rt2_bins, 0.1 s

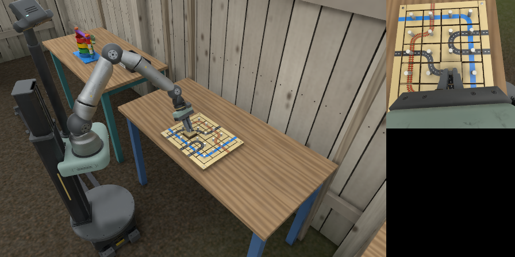R 592 -46 837, 24 -43 -87, -88 -48 0, 10. Base. Camera 295 -1167 1809, 21 74 -64, 96 -28 0

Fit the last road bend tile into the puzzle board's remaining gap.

0 128 128 127 128 128 128 254 128 128 128
